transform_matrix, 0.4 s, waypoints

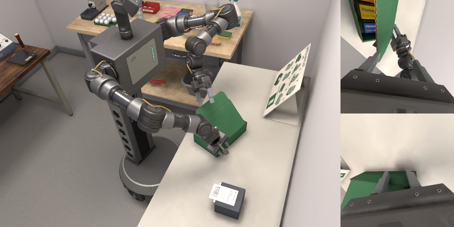R 645 -39 51, 16 40 -90, -12 -90 -42, 45. L 506 16 273, 58 -43 -70, 73 -10 67, 90. Base. Camera 1085 -849 1292, -48 50 -72, 79 61 -11
right matrix: 0.980 -0.122 0.159 0.645 -0.177 -0.900 0.399 -0.039 0.094 -0.419 -0.903 0.051; gripper: 0.045
left matrix: 0.359 0.734 0.576 0.506 0.898 -0.103 -0.428 0.016 -0.255 0.671 -0.696 0.273; gripper: 0.090
base: 0.000 0.000 0.000

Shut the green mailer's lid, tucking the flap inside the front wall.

right matrix: 0.981 -0.117 0.154 0.646 -0.170 -0.901 0.400 -0.039 0.092 -0.419 -0.903 0.051
left matrix: 0.346 0.748 0.566 0.499 0.903 -0.101 -0.418 0.017 -0.256 0.656 -0.710 0.232; gripper: 0.100
